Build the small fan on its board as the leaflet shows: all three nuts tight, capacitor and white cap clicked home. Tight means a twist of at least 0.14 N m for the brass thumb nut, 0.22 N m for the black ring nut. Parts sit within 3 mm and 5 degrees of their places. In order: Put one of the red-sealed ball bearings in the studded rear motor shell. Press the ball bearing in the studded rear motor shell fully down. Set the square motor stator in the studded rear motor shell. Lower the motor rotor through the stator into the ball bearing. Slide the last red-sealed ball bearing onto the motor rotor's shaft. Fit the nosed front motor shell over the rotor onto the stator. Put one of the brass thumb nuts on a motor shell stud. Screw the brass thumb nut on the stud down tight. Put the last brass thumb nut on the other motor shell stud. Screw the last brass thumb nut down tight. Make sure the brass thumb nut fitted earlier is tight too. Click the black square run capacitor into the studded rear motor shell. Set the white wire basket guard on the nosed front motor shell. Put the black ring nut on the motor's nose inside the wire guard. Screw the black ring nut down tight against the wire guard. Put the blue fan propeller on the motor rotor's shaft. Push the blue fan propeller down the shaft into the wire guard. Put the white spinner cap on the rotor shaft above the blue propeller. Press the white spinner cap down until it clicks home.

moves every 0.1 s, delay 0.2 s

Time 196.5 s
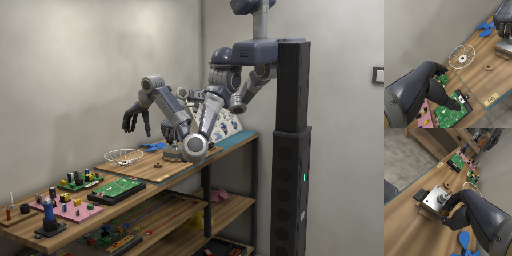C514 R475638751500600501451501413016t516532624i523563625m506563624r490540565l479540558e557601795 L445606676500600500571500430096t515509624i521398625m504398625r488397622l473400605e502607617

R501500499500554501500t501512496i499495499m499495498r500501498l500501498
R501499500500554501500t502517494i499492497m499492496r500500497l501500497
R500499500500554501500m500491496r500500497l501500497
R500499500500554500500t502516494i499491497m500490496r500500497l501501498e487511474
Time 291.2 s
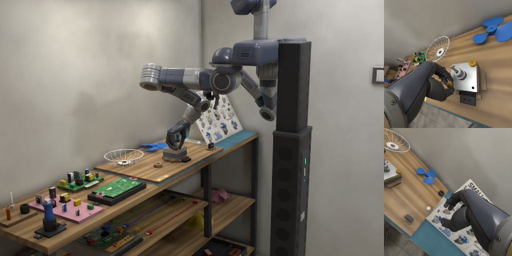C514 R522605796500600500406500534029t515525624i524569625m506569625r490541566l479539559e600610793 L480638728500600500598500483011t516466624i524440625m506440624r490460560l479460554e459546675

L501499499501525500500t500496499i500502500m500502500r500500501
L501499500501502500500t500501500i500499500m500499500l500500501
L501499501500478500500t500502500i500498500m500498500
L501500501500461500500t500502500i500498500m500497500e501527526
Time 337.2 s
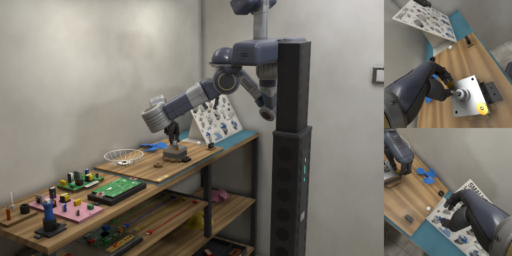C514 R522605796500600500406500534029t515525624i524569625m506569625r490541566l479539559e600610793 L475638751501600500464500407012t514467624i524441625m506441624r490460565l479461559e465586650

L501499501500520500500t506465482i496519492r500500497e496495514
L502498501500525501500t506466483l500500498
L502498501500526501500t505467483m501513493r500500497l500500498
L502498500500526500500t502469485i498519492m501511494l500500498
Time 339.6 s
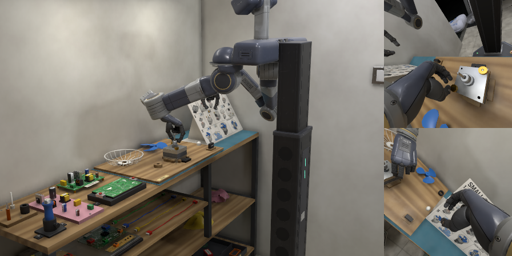C514 R522605796500600500406500534029t515525624i524569625m506569625r490541566l479539559e600610793 L477637753501600501402501478009t509459620i524434625m506435625r490460566l479461559e464580675

L492504491498479501500t518536504e497504477
L491505490498465501500t519537504e497507463
L491506488498458500500t520537503e500511457
L492507487497457500500t521538503e502510459
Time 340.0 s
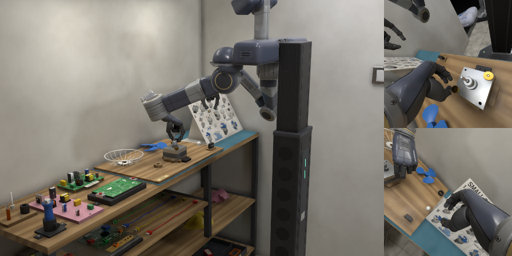C514 R522605797500600500406500534029t515525624i524569625m506569625r490541566l479539559e600610793 L477636754501600502409501458012t511462621i524435625m506435625r490460566l479461559e464581671

L494508487497458500500t522539503e503507463
L497509487498461499500t522542503e504505469
L500509486498475499500t522543503
L502509485t511527506i500503500m500504500
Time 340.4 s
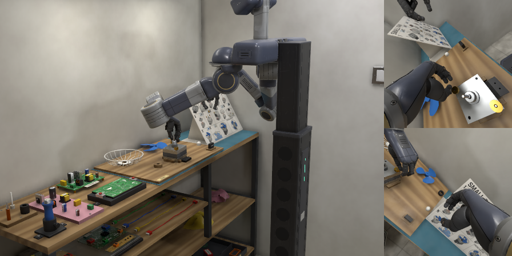C514 R522605797500600500406500534029t515525624i524569625m506569625r490541566l479539559e599610793 L475636754500600502451502413009t514459620i524435625m506435625r490460566l479461559e464584655

Lt502510506i500504500
L504509485t500510505i500504500m500504500
Lt501512506i500504500m500504500
Lt503515506i500501499m500502499
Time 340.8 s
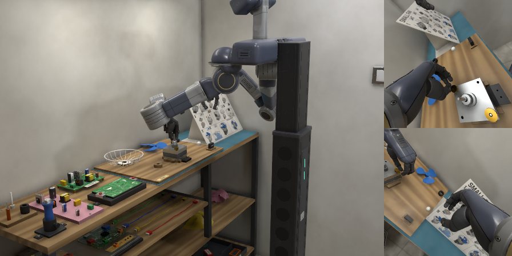C514 R522605796500600500406500534029t515525624i524569625m506569625r490541566l479539559e600610793 L475637753500600502464502407000t512450617i524439625m506439625r490460566l479461559e464584650

Lt505504503i499508498m500508497r500500498l500499499
Lt507492497i498513495m499514493r500500497l500500497
Lt507487494i497515494m499517492r500500497l501500497
L502502493499501500500t507491496i498511496m499515493r500500497l501499497
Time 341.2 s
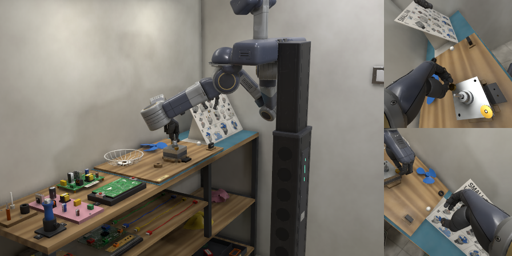C514 R522605796500600500406500534029t515525624i524569625m506569625r490541566l479539559e600610792 L475638752500600501464501407000t511447617i523444624m507440625r490460565l479461559e465584650

L502502494499511500500t506498500i499508498m499512495r500500497
L502502494499521500500t505505503i500505499m499509497r500500497l500500498
L502501494499525500500t505509504i499503499m499507498r500500497l500500498
L501502494499526500500t505510505i499502499m499506498l500500498
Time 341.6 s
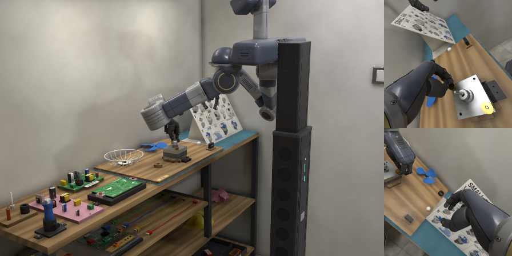C514 R522605796500600500406500534029t515525624i524569625m506569625r490541566l479539559e600610793 L475638752500600501454501411000t511446617i524445625m507440625r490460561l479460555e464585651

L501502493499526500500t505511505i500501499m500504498r500499498l500499498
L501502493498526500500t505512505e497492523
L500503493498526500500t505512505i500501500m500503499r499498500l500500501e497490525
L500503493499526500500r499499502l500500502
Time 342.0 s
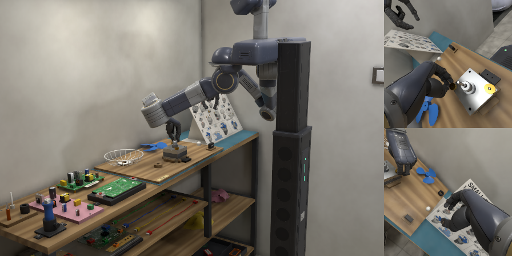C514 R522605796500600500406500534029t515525624i524569625m506569625r490541566l479539559e600610793 L475637752500600502424501435000t510449618i524444625m506441626r491459558l479460553e464584659

L500503493499526500500t506512505r500500503l500501503
L499503493499524500500i500501500r500501503
L499503493498515500500t506511505m500502499l501501502
L498503494r500500502
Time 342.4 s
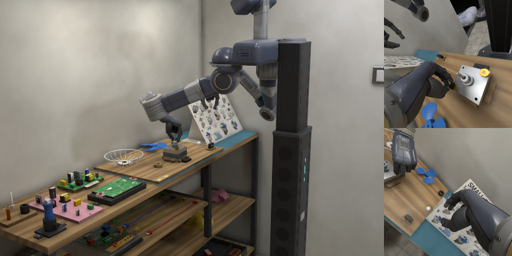C514 R522605796500600500406500534029t515525624i524569625m506569625r490541566l479539559e600610793 L476637752501600502405501469000t509451619i524443625m506442626r490459561l478460555e463580670

L498503494499501501500l500500502
hold
Lr500500501l500500501
hold
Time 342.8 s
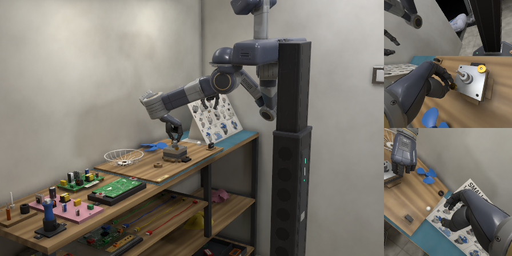C514 R522605796500600500406500534029t515525624i524569625m506569625r490541566l479539559e600610793 L476637752500600502403501478000t509452620i524443626m506442626r490459563l478461557e464579675

Lt506513504i500498500m500499499r500501501l501500501
Lt506519504i500493500m500493499r500500502
Lt506523505i500489500m500490500r500500502l500500502
Lt507524505m500491500r500500502
Lt509526505
Lt511524504
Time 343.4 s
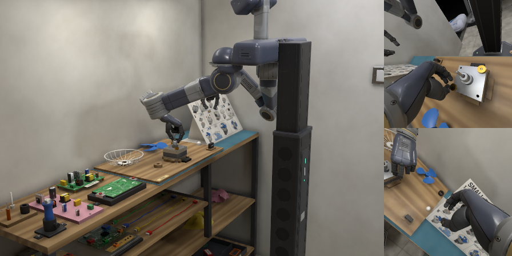C514 R522605796500600500406500534029t515525624i524569625m506569625r490541566l479539559e600610793 L476637752501600502402501478009t508458620i524434626m506434626r490459565l479461559e464579675

hold
Lt499499500
L502495499t497493500
L501491499t497493500
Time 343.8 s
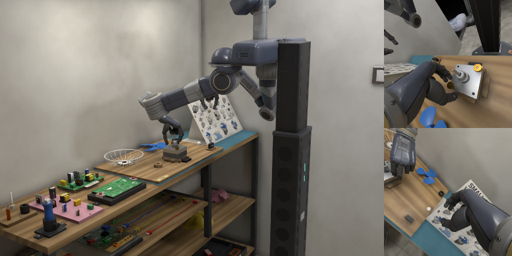C514 R521605796500600500406500534029t515525624i524569625m506569625r490541566l479539559e600610793 L475638751500600501403500477037t518483625i524431626m506431625r490460566l478461560e464580674

L500490499
L500492498
L500495498
hold
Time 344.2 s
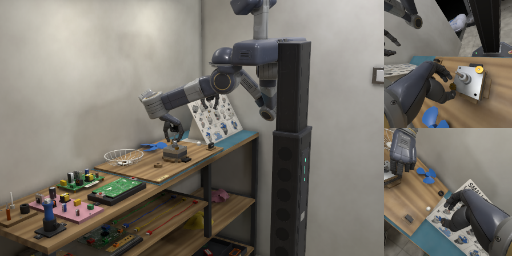C514 R522605796500600500406500534029t515525624i524569625m506569625r490541566l479539559e600610793 L475635751500600501403500477030t516476625i524431626m506431625r490460566l478461560e463579674

hold
hold
L501500499500482500500e497502483
L501500499500464500500
L500499498500458500500
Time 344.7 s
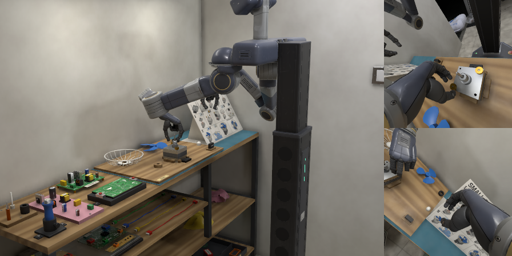C514 R522605796500600500406500534029t515525624i524569625m506569625r490541566l479539559e600610793 L475634751500600500404500474030t515476625i524431626m506431625r490460566l478461560e463578671

L500499498500457500500e502508462
L501500499500457500500
L502499500501461499500e502501473
L501499500501476499500
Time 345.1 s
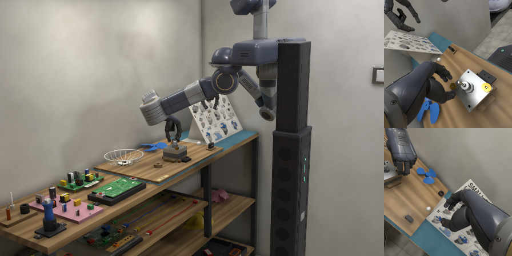C514 R522605796500600500406500534029t515525624i524569625m506569625r490541566l479539559e600610792 L475634750499600500439499421030t515476625i524431626m506431625r490460566l478461560e463582654

hold
L501499499500499500500
L501499499
hold
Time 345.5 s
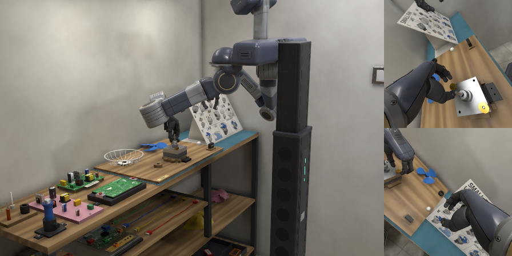C514 R522605796500600500406500534029t515525624i524569625m506569625r490541566l479539559e600610793 L475634751500600500464501407030t515476625i524431626m506431625r490460566l478461560e463582650

hold
hold
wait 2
L501504499
L501508499500499501500
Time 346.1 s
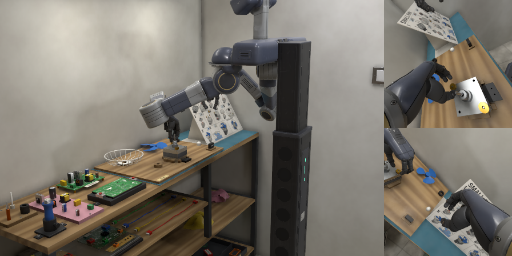C514 R522605796500600500406500534029t515525624i524569625m506569625r490541566l479539559e600610793 L475634751500600500464500407030t515476625i524431626m506431625r490460566l478461560e463582650

L500508499
L500507499
L501504499
hold
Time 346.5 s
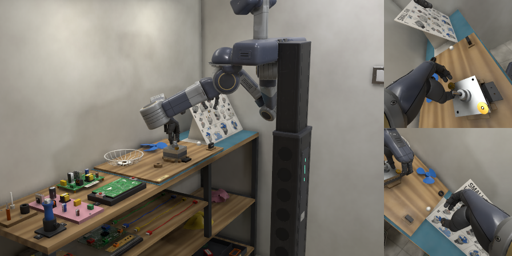C514 R522605796500600500406500534029t515525624i524569625m506569625r490541566l479539559e600610793 L475637751500600500465500406030t515476625i524431626m506431625r490460566l478461560e464583650

hold
Lt500495499i499503500m500502500
Lt501482496i499509498m500508498r500500498l501500498
Lt500495499i500503499m500502499r500500499l501500500
Lt501485495i499508497m500508497r500500498l500500498
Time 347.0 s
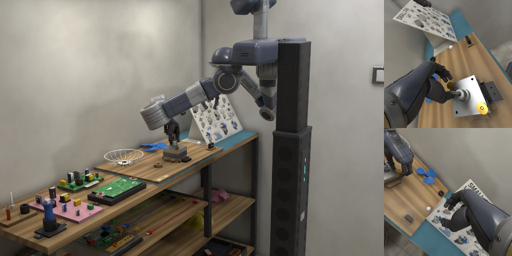C514 R522605796500600500406500534029t515525624i524569625m506569625r490541566l479539559e600610793 L475638751500600500465500406020t516470624i523435625m506434625r490460566l479461559e464584650

L501499500500500500500t502475489i498512496m499511495r500500497l500500497
L501500500t502477491i499510497m499510496
L501500501t501486495i499506499m500504499r500500497l501499497
Lt500492498i500502500m501501500r500500497
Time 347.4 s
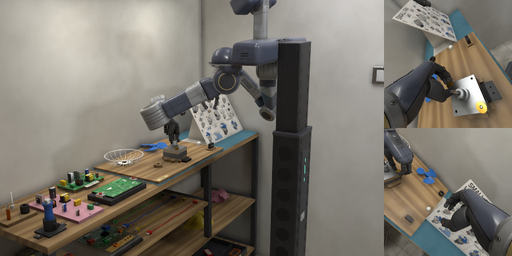C514 R522605796500600500406500534029t515525624i524569625m506569625r490541566l479539559e600610793 L475638750500600500465500406011t516465622i523440624m506439623r490460563l479461557e464584650

L501501501t500490497i499503499m501502500l501499498
Lt501477491i499510497m500508497r500500497l500500498
L501501501500502500500t503466483i498515494m499514494r500499498l500500498
L501500501500511500500r500499498
